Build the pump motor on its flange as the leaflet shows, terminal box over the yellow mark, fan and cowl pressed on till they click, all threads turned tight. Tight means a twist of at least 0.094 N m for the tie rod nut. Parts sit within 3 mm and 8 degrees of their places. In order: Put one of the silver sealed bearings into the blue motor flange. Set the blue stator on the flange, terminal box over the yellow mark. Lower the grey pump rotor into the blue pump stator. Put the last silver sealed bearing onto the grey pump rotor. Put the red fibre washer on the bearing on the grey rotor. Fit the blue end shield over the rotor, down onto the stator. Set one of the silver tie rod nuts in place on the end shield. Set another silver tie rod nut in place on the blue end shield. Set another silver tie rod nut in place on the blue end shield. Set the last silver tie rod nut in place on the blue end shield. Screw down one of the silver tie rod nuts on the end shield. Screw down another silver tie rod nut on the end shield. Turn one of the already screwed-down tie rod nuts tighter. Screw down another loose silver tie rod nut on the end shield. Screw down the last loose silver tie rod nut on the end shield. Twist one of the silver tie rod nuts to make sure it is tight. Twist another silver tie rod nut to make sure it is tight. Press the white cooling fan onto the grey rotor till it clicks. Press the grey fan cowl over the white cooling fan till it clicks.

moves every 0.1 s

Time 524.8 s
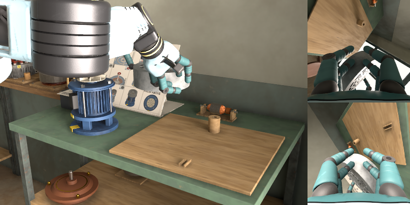C518 R511554455546570554431567471020t518482631i519518631m481518631r481482631e472511350 L493554505570570487571433520020t519518631i519482631m481482631r481518631e398513564

Rr500499500 L490502497
Rm500498500 Lm500499500
hold
hold
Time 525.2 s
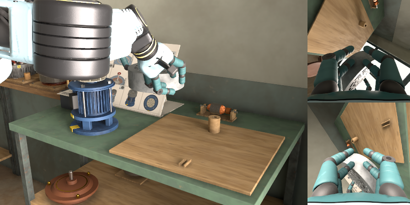C518 R509555456545570555431567471020t518482631i519518631m481518631r481482631e472512350 L491555506570570487571433520020t519518631i519482631m481482631r481518631e396513565

R496498505501500500500
Re503496505 B499501501
B499502503
B498503505
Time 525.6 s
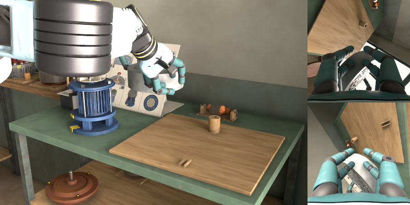C518 R509555457545571555431566470020t518482631i519518631m481519631r481482631e473511351 L490555506570570487571433521020t519518631i519482631m481482631r481518631e395513565

L499499494 B496504507
B495505509
B495506511
B494507512
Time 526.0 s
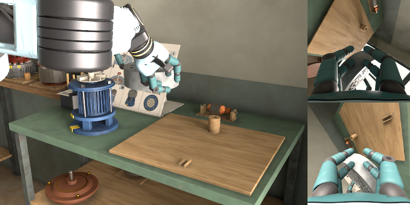C518 R506555461544571556432566469020t518482631i519518631m481519631r481482631e473511355 L487555510570570488571433522020t519518631i519482631m481482631r481518631e389513567

Rm500497500 B493507513
Lm500501500 B493507514
B493508514
B493508514
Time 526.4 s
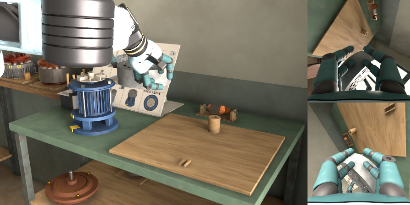C518 R501555469541571558434566466020t518482631i519518631m481518631r481482631e472511361 L479555517571570491570433526020t519518631i519482631m481482631r481518631e380513569

B493508514
B494507513
B494506511
B495505510
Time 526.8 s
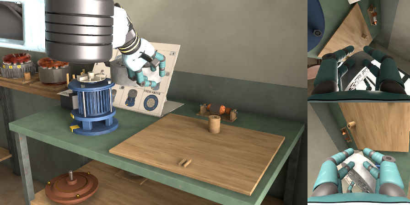C518 R496555475539571559435566463020t518482631i519518631m481518631r481482631e471511366 L473555523571570494569433528020t519518631i519482631m481482631r481518631e372513571

B496505508
B497504506
B498502504
hold
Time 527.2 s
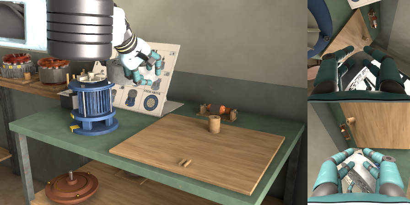C518 R494555479538571560436566462020t518482631i519518631m481518631r481482631e471511369 L469555526571570495568433530020t519518631i519482631m481482631r481518631e368513572

Lr500502501 B500501501
B499502503
B498503505
B496504507
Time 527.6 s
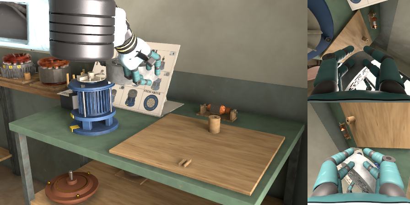C518 R493555480537571560436566462020t518482631i519518631m481518631r481482631e471511371 L468555527571570496568433530020t519518631i519482631m481482631r481518631e366513573

B495505509
B495506510
B494506512
Rm500497499 Lr500501501 B494507513
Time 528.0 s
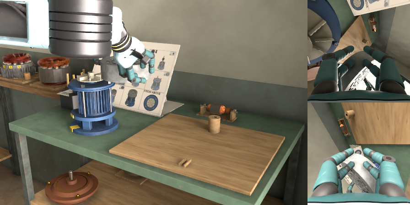C518 R489554484536571561437566460020t518482631i519518631m481518631r481482631e470511375 L463555530571570498567433532020t519518631i519482631m481482631r481518631e359513574

B493507514
B493508514
B493508514
B493508514
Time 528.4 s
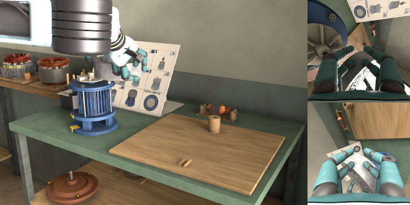C518 R483555492533571563439566457020t518482631i519518631m481518631r481482631e469511381 L455555537571570501565433535020t519518631i519482631m481482631r481518631e350513575

Rr500500501 Lm500500501 B493508514
B493507513
Rm500496500 B494506511
Rm500496500 B495506510
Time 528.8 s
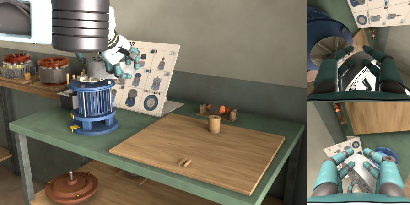C518 R477555498531571564440567455020t518482631i519518631m481519631r481482631e467511386 L447555542571570504564433537020t519518631i519482631m481482631r481518632e341513576

Rr500499500 Lr500501500 B496505509
B497504507
B498503505
hold
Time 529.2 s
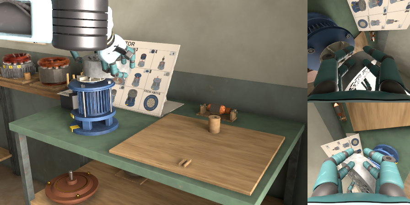C518 R474555501529571564441567454020t518482631i519518631m481518631r481482631e467511390 L443555544571570505564433539020t519518631i519482631m481482631r481518631e336513577

Lm500499500 B499500501
Rr500500499 B498501502
B497503505
Rm500496499 B496505508
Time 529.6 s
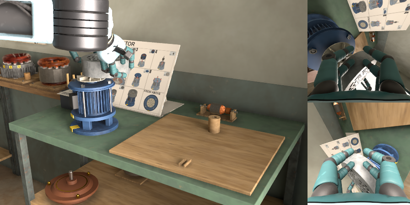C518 R473555502529571565442566453020t518482631i519518631m481518631r481482631e466511391 L442555545571570506563433539020t519518631i519482631m481482631r481518631e334513577

B495506511
B494507512
B494507513
Rr500501500 B494507513
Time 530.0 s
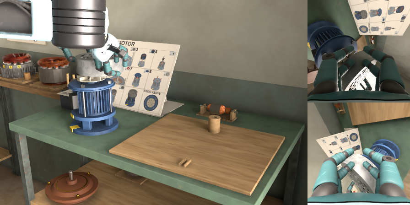C518 R467555507526571565443566451020t518482631i519518631m481518631r481481631e465511395 L435555549571570508562433541020t519518631i519482631m481482631r481518631e327513577

Rr500501501 B494507513
B494507512
B494506511
B496504508
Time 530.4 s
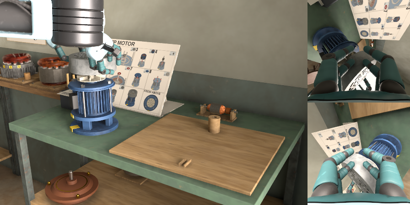C518 R462555512524571566445566449020t518482631i519518631m481518631r481482631e463511401 L428555553570570511560433543020t519518631i519482631m481482631r481518631e319513577

B498503505
R496499502
hold
hold
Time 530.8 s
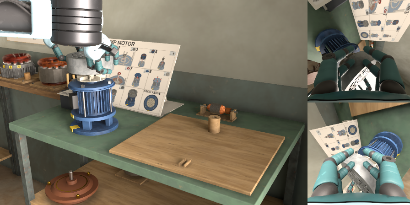C518 R460555514524571567446566449020t518482631i519518631m481518631r481482631e462511402 L426555554570570511560433544020t519518631i519482631m481482631r481518631e317513577

hold
hold
hold
hold
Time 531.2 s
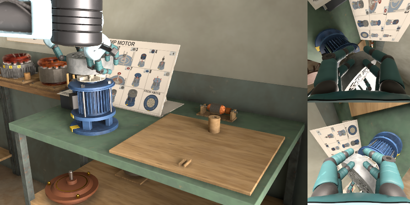C518 R460555514524571567446567449020t518482631i519518631m481518631r481482631e462511402 L426555554570570511560433544020t519518631i519482631m481482631r481518631e317513577

hold
R495505503 L502505494
R494512504 L501512494
R493518504r500500499 L500518494
R493519504 L500520494
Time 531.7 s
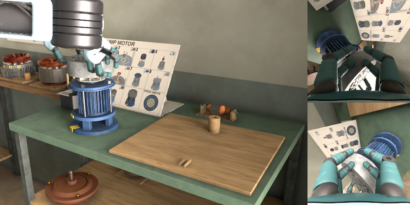C518 R460558514524571567446567449020t518482631i519518631m481518631r481482631e462512402 L426558554570570511560433544020t519518631i519482631m481482631r481518631e316514577

R494517503 L501518494
R494514503m500496499 L501515493
hold
R495503503 L502503493
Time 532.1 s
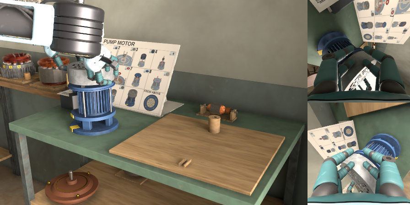C518 R460564514523571567446566449020t518482631i519518631m481518631r481482631e462515403 L426564554570570511560433544020t519518631i519482631m481482631r481518631e316516577

hold
Rr500500501
L502499494
R495499503 L502500494r500501501
R495504502 L502505493
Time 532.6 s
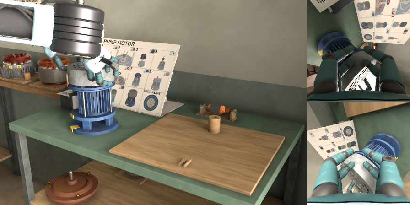C518 R460564514524571567446567449020t518482631i519518631m481518631r481482631e462515403 L426564554570570511560433544020t519518631i519482631m481482631r481518631e316516577

R495509502 L502510492
R496512502 L502512492
R496511503 L502511493
R495506503 L502507493
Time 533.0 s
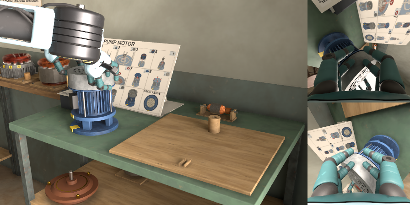C518 R460568513524570567446567449020t518482631i519518631m481517630r481481631e462517402 L425568554571570511559433544020t519518631i519482631m481482631r481518631e317518577

Rm500497500r500501500
hold
Rm500500501r500503499
Rr500504499 Lm500497501r500499500
R497502504m500501501 Lr500498500
R497504504m500502502r500505499 L504504494m500496501
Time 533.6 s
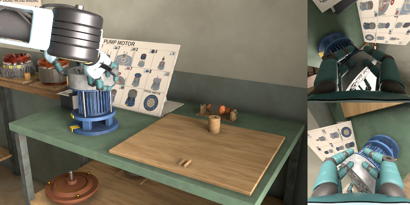C518 R460568513523570567445567449020t518482631i519518631m481515630r481480632e462518402 L425568554571570511559433544020t519518631i519482631m481484631r481520631e317518576

R496506504 L504507494r500497500
R496508505m500503502r500506499 L504509494m500495501
R497510505m500505502 L504511494m500494502r500496500
R497511506m500507503r500508498 L505511493
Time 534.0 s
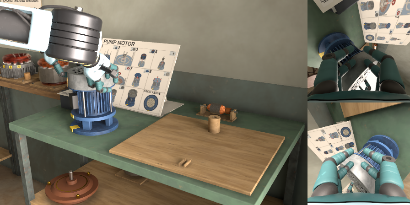C518 R459570513523570568445567450020t518482631i519518631m481512629r481480632e462519402 L425570554571569511559432544020t519518631i519482631m481485630r481522632e317519576

R497511506m500508503 L505512493m500493503r500494500
Rm500510504 Lm500492503r500492499
Rm500513505r500507498 Lm500490504r500491499
R496505505m500515505r500507498 Lm500488504r500489498
Rm500516506 Lm500487504r500488497
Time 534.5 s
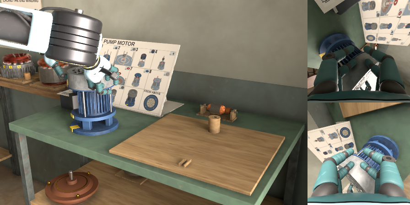C518 R459571513523570568445567450020t518482631i519518631m481511628r481481631e461520402 L425572554571569511559432544020t519518631i519482631m481487629r481524633e317520576

Rm500518506r500508498 L506505494500501501500m500486505r500487497
R497503504t500494500i500506500m500526505r500502499e501499506 L505504494t500506500i500494500m500478504r500492497
R500496501t500483500i500518500m500542502r500487500e501495502 L502496497t500518500i500482500m500463502r500506498
R503487495t500483500i500518500m500548500r500482499e501489493 L496487502t500518500i500482500m500458500r500510498
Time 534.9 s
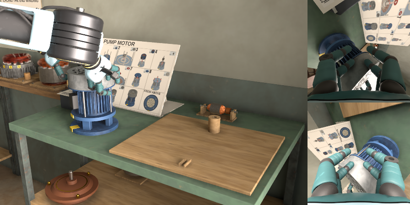C518 R460571514523570568445567450033t518475631i519524631m481519630r481480631e462519402 L426572554571570511559433544033t519525631i519476631m481482630r481522631e317520576

R505476482501500500500m500545497r500479499 L484476506t500512500m500458498r500514499
R506470469m500535495 L471469509m500465496r500513500
R502463464t500498500m500496500r500495500 L465462507501501500500m500501500r500507501
R498461466500500500500m500481502r500500501 L466461503m500516502
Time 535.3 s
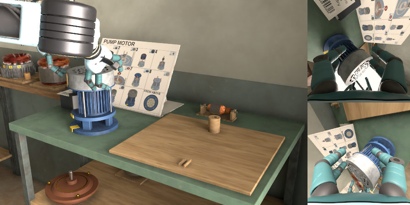C518 R462560504523569568445567450057t518463631i519537631m481555629r481461630e460514393 L417560557571570510560433544057t519537631i519463631m481447630r481537631e307514575

R496465472m500479503 L471465500m500519502
R496472478m500487501 L478472499
R498482486 L487482499m500506500
Rr500501500 L493491499
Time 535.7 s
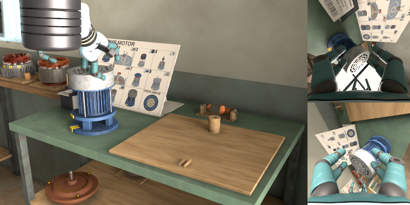C518 R460551497523569568445567450057t518463631i519537631m481538631r481462631e457510384 L410551556571570510560433543058t519537631i519463631m481462631r481537631e298510572

hold
hold
hold
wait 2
R500500498
